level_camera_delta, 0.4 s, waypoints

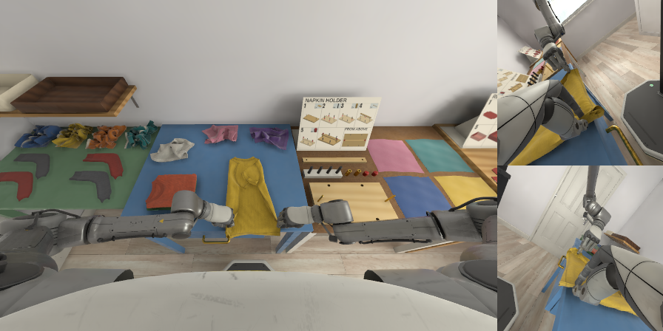R 135 713 202, -40 92 0, -91 -40 7, 0, tips 17 43 133, 18 58 134, 7 48 68, -11 47 60. L -95 717 205, 3 100 0, -100 3 -4, 0, tips 17 -43 133, 18 -60 134, 7 -48 68, -11 -46 60. Base. Head 0 54. Camera 1529, 0 81 59, 100 0 0

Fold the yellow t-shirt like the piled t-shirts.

R500500500500500500500t501513495i502488495m500500500r500500500 L501494499500500504501t501487495i502513495m500500500r500500500 B500500500
